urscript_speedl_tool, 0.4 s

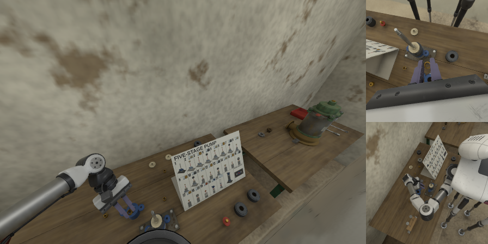R -203 544 156, 46 82 -34, -59 -1 -81, 16. Base. Camera 736, 0 61 79, 100 0 0

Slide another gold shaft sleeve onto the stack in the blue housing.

speedl(in_tool([0.165, -0.089, -0.042, 0.03, -0.01, -0.05]), a=5)
rq_move(255)
set_base([0.000, 0.000, 0.000])
